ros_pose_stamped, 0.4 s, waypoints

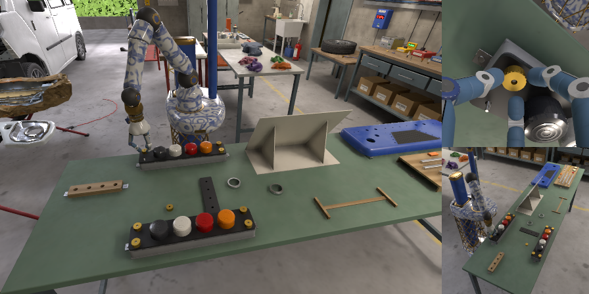R 357 -235 74, 2 5 -100, -13 99 5, 28, tips 0 -22 146, 19 11 147, -19 12 146. Base. Camera 1300 -69 700, -81 16 -57, 19 98 1
pose: {position: {x: 0.3569, y: -0.2355, z: 0.0737}, orientation: {x: -0.066, y: 0.997, z: 0.023, w: 0.013}}
gripper: {position: 0.0283}
thumb: {thumb_x: 0.0000, thumb_y: -0.0217, thumb_z: 0.1463}
index: {index_x: 0.0193, index_y: 0.0113, index_z: 0.1468}
middle: {middle_x: -0.0191, middle_y: 0.0118, middle_z: 0.1461}
base: {forward: 0.0000, left: 0.0000, turn_left: 0.000}

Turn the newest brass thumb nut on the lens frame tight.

pose: {position: {x: 0.3563, y: -0.2357, z: 0.0687}, orientation: {x: -0.438, y: 0.898, z: 0.017, w: 0.021}}
gripper: {position: 0.0229}
thumb: {thumb_x: 0.0000, thumb_y: -0.0187, thumb_z: 0.1473}
index: {index_x: 0.0153, index_y: 0.0088, index_z: 0.1468}
middle: {middle_x: -0.0170, middle_y: 0.0101, middle_z: 0.1470}
